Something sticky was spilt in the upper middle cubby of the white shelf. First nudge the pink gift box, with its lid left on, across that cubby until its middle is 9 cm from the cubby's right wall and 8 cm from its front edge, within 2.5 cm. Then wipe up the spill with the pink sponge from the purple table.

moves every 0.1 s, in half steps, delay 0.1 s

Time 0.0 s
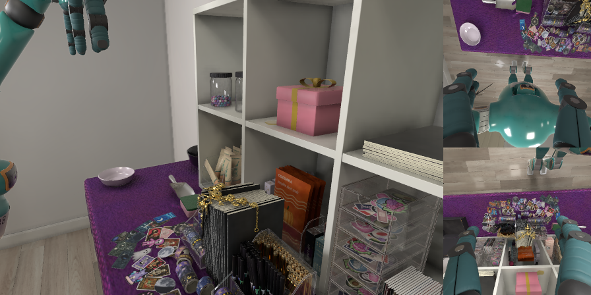C518 R456496349500600500450499587126t500425646i512574647m488574647e414473299 L409495433500600500549500413126t500575645i512426647m488426647e355468473

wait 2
R502502502502496498500
R506504504506488496500e498502494
R512506503508482496500
R516508505512476493500e493502486
R521510509513468489500e489502481
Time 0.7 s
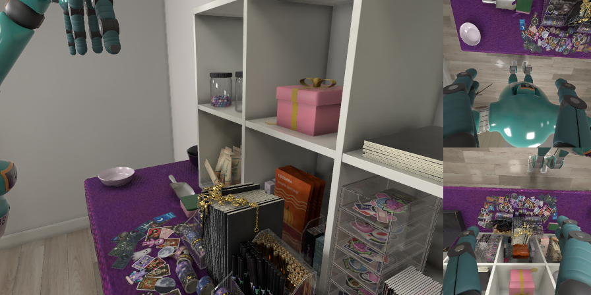C518 R458497350502600505442497581126t500425646i512574647m488574647e414474297 L409495433500600500550500413126t500575645i512426647m488426647e355469473

R523512511515462483500e491506478
R529514512517458481500e493510474
R533512514519452479500e491510472
R533512514519448473500e490512470
R533514516516446469500e490516468
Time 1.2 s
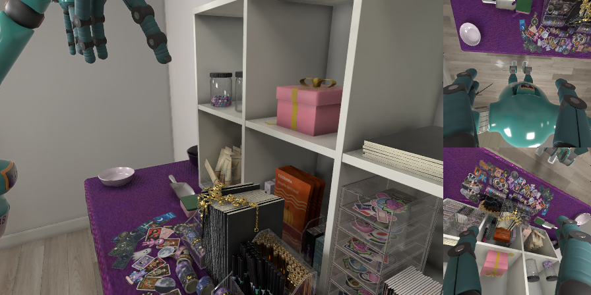C518 R466500354513596524414499552126t500425646i512574647m488574647e412475292 L409495433500600500550500413126t500575645i512426647m488426647e355468473

R535510518516446465500e492516470
R535508518516446461500e492516468
R533508518514446459500e494520468
R531506518514448457500e496520470
R531506518512452455500e497520472
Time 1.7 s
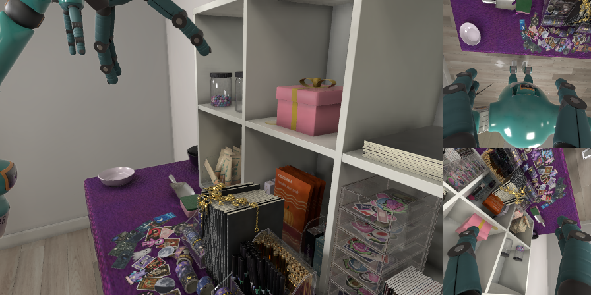C518 R475502360526584548404527506126t500425646i512574647m488574647e410480283 L409495433500600500550500413126t500575645i512426647m488426647e355468473

R527504519510458455500e497520476
R525502517508462458500e499520478
R521500515506466460500e501518480
R517500515504472462500e499516482
R515502513504476466500e499514486
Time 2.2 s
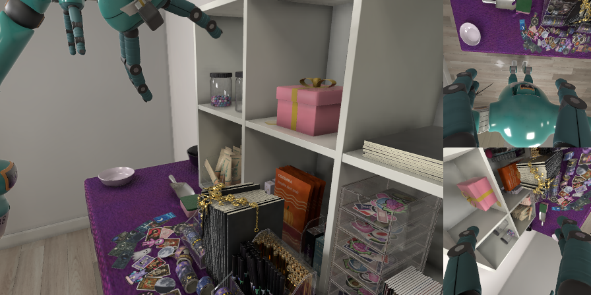C518 R482503365535566566425563477126t500425646i512574647m488574647e410485277 L409495433500600500550500413126t500575645i512426647m488426647e355468473

R513500509502480472500e499512488
R508498508503486476500e501510490
R506500506501490484500e500508492
R502498504501494490500
R502500502
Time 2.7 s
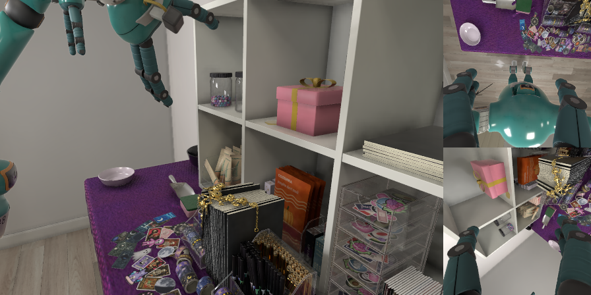C518 R485502367539556573445578469126t500425646i512574647m488574647e410488274 L409495433500600500550500413126t500575645i512426647m488426647e355468473

hold
hold
hold
Re512514493
Re529532486
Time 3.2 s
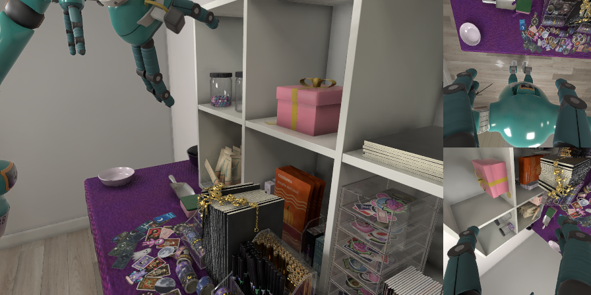C518 R485502368539555573446579469126t500425646i512574647m488574647e410489274 L409495433500600500550500413126t500575645i512426647m488426647e355468473

Re537544484
R502502498e541546488
Re542548492
Re542546496
Re538542498
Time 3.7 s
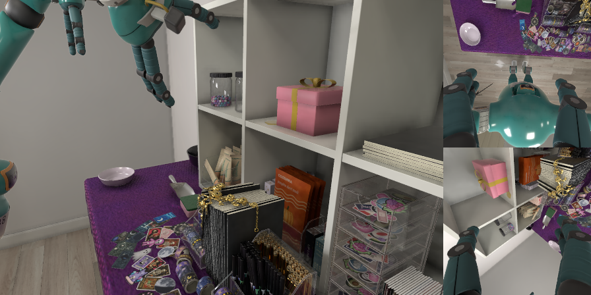C518 R485502367539555574446579469126t500425646i512574647m488574647e420500270 L409495433500600500550500413126t500575645i512426647m488426647e355468473

R500500500500502500500e528530501
Re520520503
hold
hold
hold
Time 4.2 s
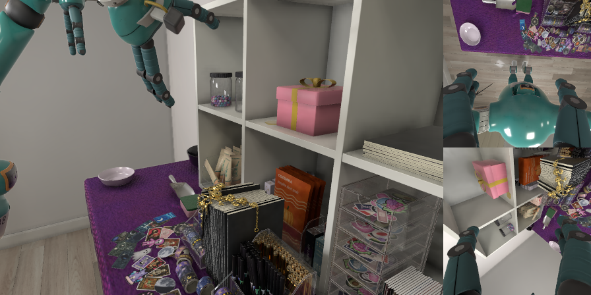C518 R485502368539555573446579470126t500425646i512574647m488574647e426507270 L409495433500600500550500413126t500575645i512426647m488426647e355468473

R509502514500504498500
R522502531500508496500
R537504552502512492500
R548504570503518488500
R552504581503522486500
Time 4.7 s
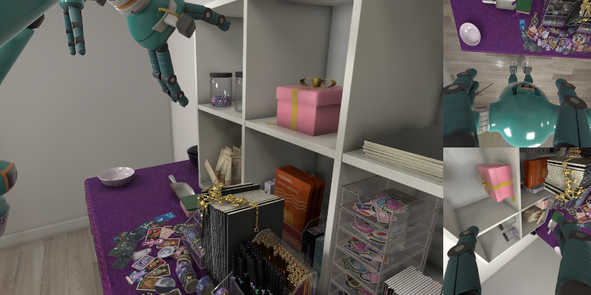C518 R491503376547553571448581474126t500425646i512574647m488574647e438515277 L409495433500600500550500413126t500575645i512426647m488426647e355468473

R555502585503524484500
R557502585503524482500
R557504585505524482500
R557504585505524484500
R557504585503524484500
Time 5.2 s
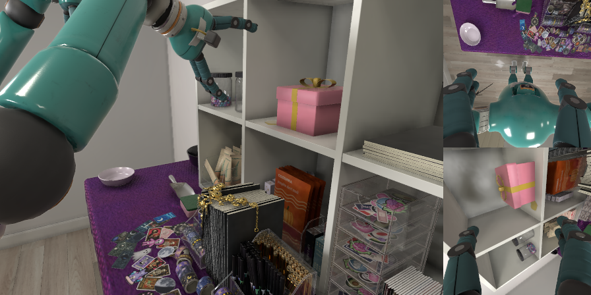C518 R506504399568543560456589487126t500425646i512574647m488574647e457522301 L409495433500600500550500413126t500575645i512426647m488426647e355468473

R554504581503522484500
R550504573503520484500
R539504556501516488500
R526504537502512492500
R513500517
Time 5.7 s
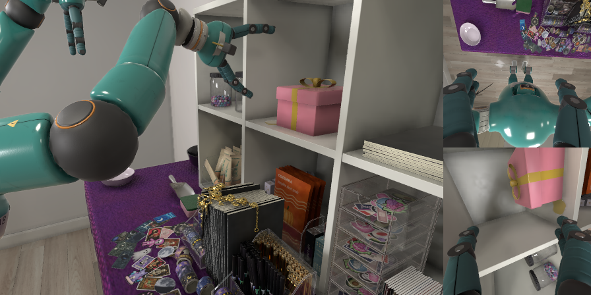C518 R519504418582532548465594496126t500425646i512574647m488574647e463524325 L409495433500600500550500413126t500575645i512426647m488426647e355468473

R504500504500502498500
hold
hold
hold
hold
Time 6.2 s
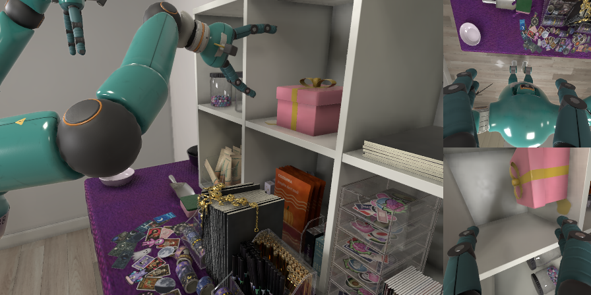C518 R520504419583531546467594497126t500425646i512574647m488574647e463524328 L409495433500600500550500413126t500575645i512426647m488426647e355468473

R517504509
R533508520
R554514533
R568518542
R572520544
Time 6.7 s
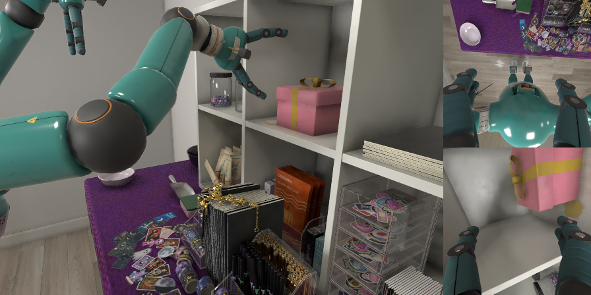C518 R529507425583531546466594497126t500425646i512574647m488574647e464525333 L409495433500600500550500413126t500575645i512426647m488426647e355468473

R572520542
R572522542
R568520538
R555516525500504498500
R540510506500508498500
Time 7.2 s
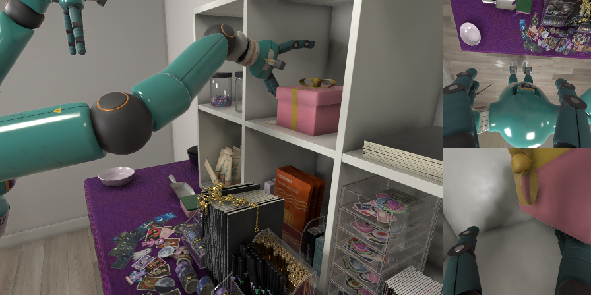C518 R548513436583531546466594497126t500425646i512574647m488574647e462524351 L409495433500600500550500413126t500575645i512426647m488426647e355468473

R525504489500512500500
R511500477502514500500
R504498472500512500500
R504500468500510500500
R502500466500508500500
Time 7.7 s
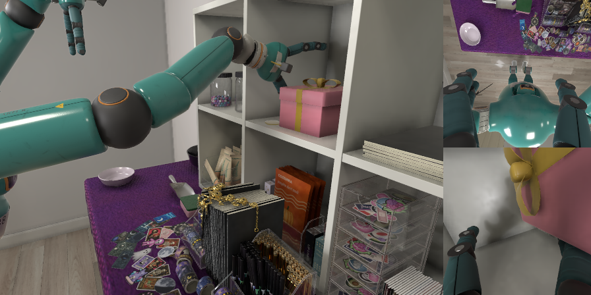C518 R553513431587531537466594501126t500425646i512574647m488574647e460523355 L409495433500600500550500413126t500575645i512426647m488426647e355468473

R502502464
R504500462500504500500
R506500464
R504500466
R502500470
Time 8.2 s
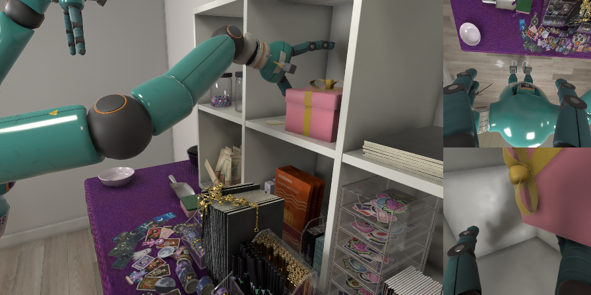C518 R554513421589531534467594502126t500425646i512574647m488574647e462525347 L409495433500600500550500413126t500575645i512426647m488426647e355468473

R497498486
R490494503500502500500
R490496509
R496498506500500500500
hold
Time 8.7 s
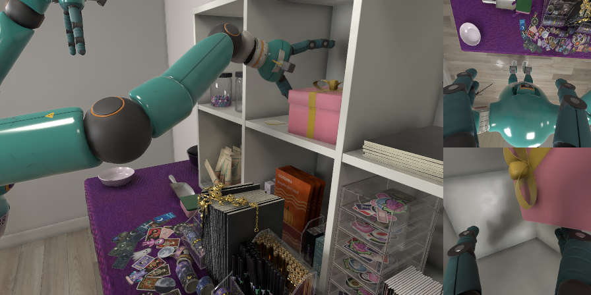C518 R553513420589531533467594502126t500425646i512574647m488574647e463525343 L409495433500600500550500413126t500575645i512426647m488426647e355468473

hold
hold
hold
R484498497t500504500i500496500m500496500
R464496492t500505500i500495500m500495500e502498468
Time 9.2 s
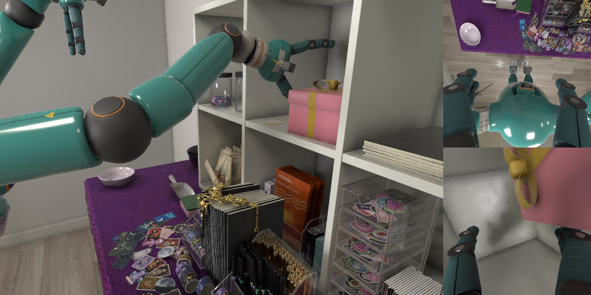C518 R552513420589531533466594502126t500425646i512574647m488574647e463525344 L409495433500600500550500413126t500575645i512426647m488426647e355468473

R439492483494494500500
R421492476488488503500t500504500i500496500m500496500
R408494473486486505500t500504500i500496500m500496500
R402492471484484505500
R400496473482482503500t500501500i500499500m500499500
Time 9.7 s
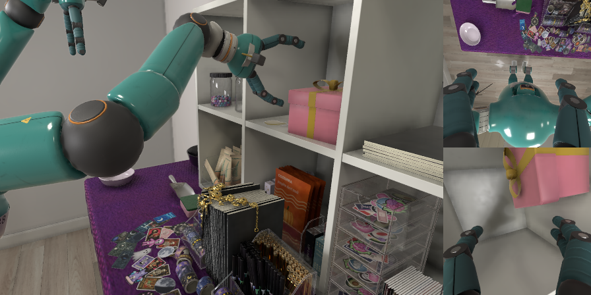C518 R532511414586535538465593492116t500433646i512566647m488566647e464525330 L409495433500600500550500413126t500575645i512426647m488426647e355468473

R401500477480482503500t500508502i500493501m500493501
R405516491476480503500t500501500i500499500m500499500
R414532505472478501500t500507501i500494501m500494501
R429552524470478498500t500497499i500503499m500503499
R446564537470480496500t500497499
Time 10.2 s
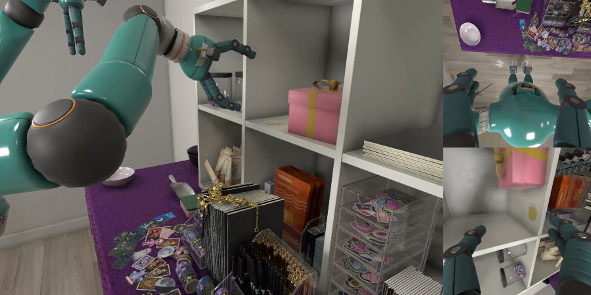C518 R507515411578544544469589466105t500438647i512561648m488561648e462522319 L409495433500600500550500413126t500575645i512426647m488426647e355468473

R457574548470480496500e505508526
R463580554470480494500
R467580556472480494500
R467582556470480494500
R465582556470480492500
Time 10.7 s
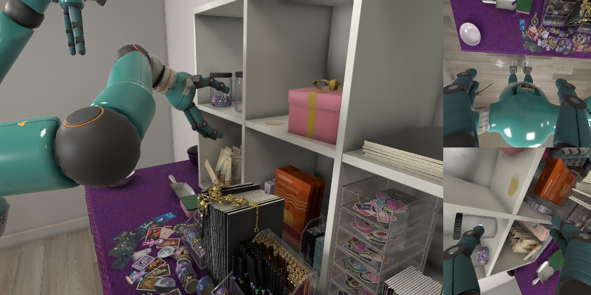C518 R495537425572552545483576438112t500435646i512564647m488564647e464526326 L409495433500600500550500413126t500575645i512426647m488426647e355468473

R465582556472480492500
R467580554472480494500
R467582554470480494500
R467580556470482494500
R465580556472482494500
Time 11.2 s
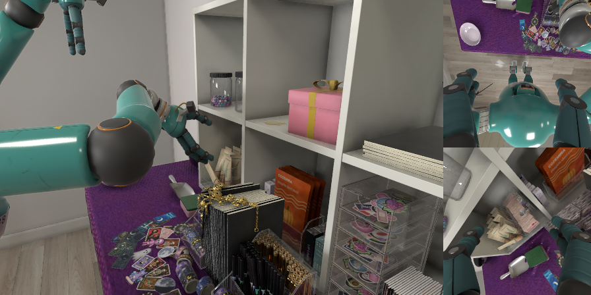C518 R485559440568560542503556417113t500435646i512564647m488564647e464532341 L409495433500600500550500413126t500575645i512426647m488426647e355468473

R467580552472480492500e489516561
R469582548470480492500
R472580544470480494500
R474580539472480494500
R478582533472480492500
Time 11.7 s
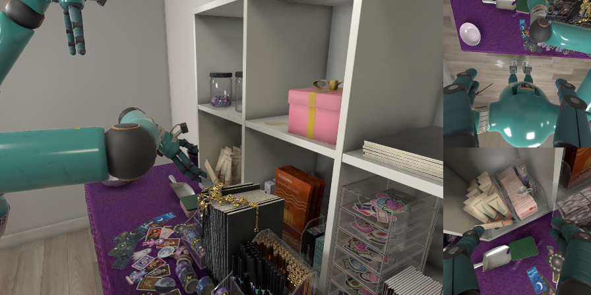C518 R477582453565566537522530407113t500435646i512564647m488564647e460538358 L409495433500600500550500413126t500575645i512426647m488426647e355468473

R480580531470480492500
R481576527472482494500
R483570523476484495500
R487556517480488495500
R493538510486490497500
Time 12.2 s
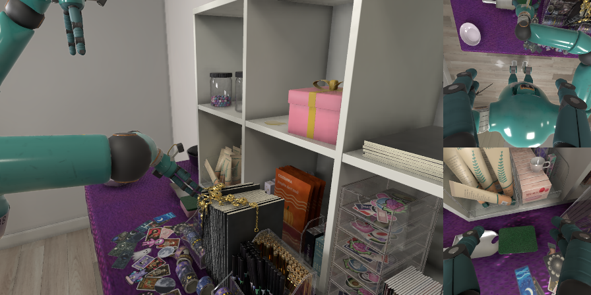C518 R471603460564570531539505408113t500435646i512564647m488564647e454545371 L409495433500600500550500413126t500575645i512426647m488426647e355468473

R496518504
hold
R500500500
hold
R500502500
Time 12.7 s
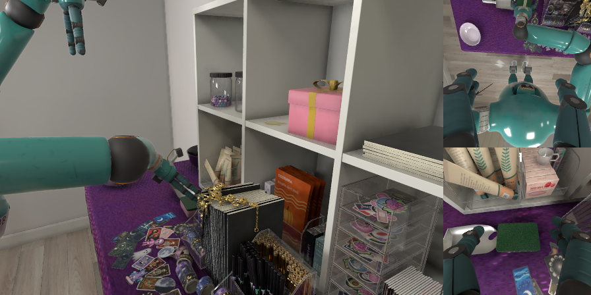C518 R471606461564571530542500409113t500435646i512564647m488564647e453547373 L409495433500600500550500413126t500575645i512426647m488426647e355468473

R496510498
R492522498
R492530498
R496532500
R500532500
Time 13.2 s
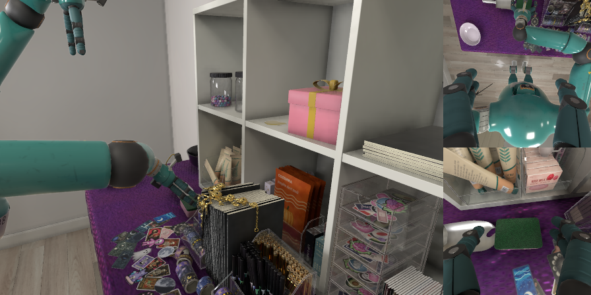C518 R469611461564571530542500409113t500435646i512564647m488564647e452549374 L409495433500600500550500413126t500575645i512426647m488426647e355469473

R500532500t500505500i500496500m500496500
R500530500t500513500i500488500m500488500
R500526500i500488500m500488500
R500514498i500488500m500488500
R502504496t500504500i500495500m500495500
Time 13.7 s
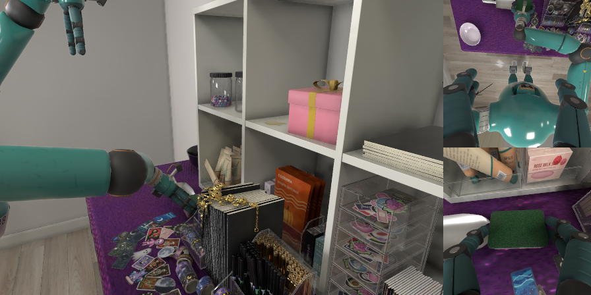C518 R469619461564571530542500409091t500446646i512554647m488554647e450554374 L409495433500600500550500413126t500575645i512426647m488426647e355468473

R504502494t500504500i500495500m500495500
Ri500499500m500499500
R504500496t500499500i500495500m500495500
R504500494t500504500i500492500m500491500
R504500494t500508500i500489500m500489500
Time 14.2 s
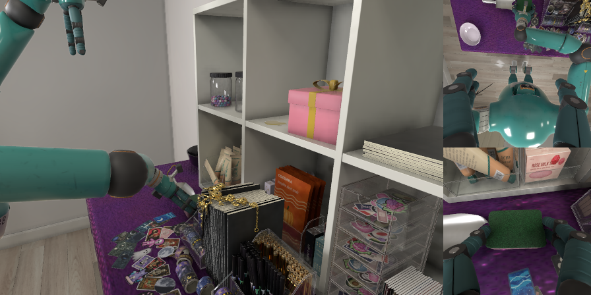C518 R470619459564571530542500409086t500446646i512549646m488550646e451554373 L409495433500600500550500413126t500575645i512426647m488426647e355468473

R504502494t500510500i500490500m500490500
R504502494t500510500i500492500m500491500
R504502494t500508500
R502502496498502500500t500506500m500495500
hold
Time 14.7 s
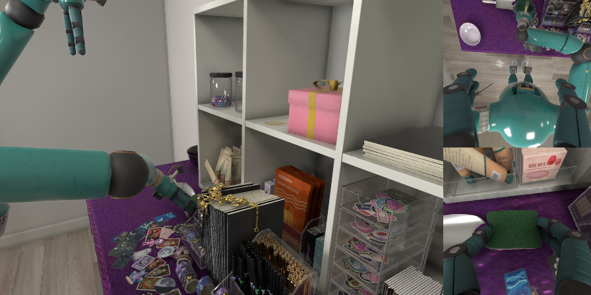C518 R471619458564571530542501409072t500450645i512539647m488541647e452554372 L409495433500600500550500413126t500575645i512426647m488426647e355468473

Rt500505500
Rt500504500i500498500
R502498500i500499500m500498500
R502484500t500503500
R500464498
